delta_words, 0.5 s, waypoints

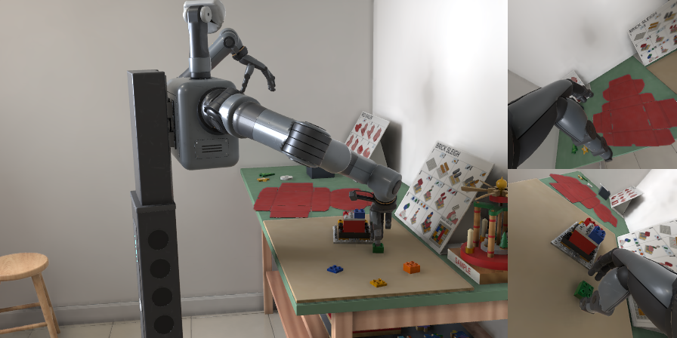R 345 577 1700, 0 100 0, 16 0 99, 46, tips 17 15 123, 26 78 125, 6 78 125, -13 40 67. L 9 181 2346, 0 100 0, -96 0 -27, 96, tips 17 13 122, 29 -106 123, 6 -107 125, -18 -107 121. Base. Camera 629, -1 21 98, 100 3 0

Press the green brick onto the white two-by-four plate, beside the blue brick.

R left 2 down 18 close 10t500505500i500495500m500495500r500500500 L right 0 B500500501
